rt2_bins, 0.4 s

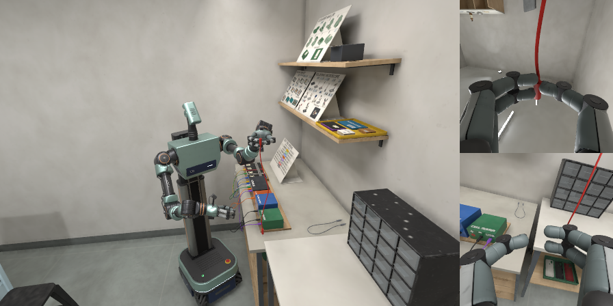R 641 -80 1094, 44 87 -24, 89 -38 24, 20, tips 0 -19 130, 12 18 130, -12 18 130. L 777 -14 1474, 71 -71 0, 71 71 0, 2, tips 0 12 129, 12 -6 130, -12 -8 131. Base. Camera 1508 -622 1800, -79 49 -35, 55 83 -8

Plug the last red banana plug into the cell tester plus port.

0 127 127 128 128 128 128 215 128 128 128 128 128 128 128 128 128 127 127 128 128 128 128 255 128 128 128 128 128 128 128 128 128 118 69 158
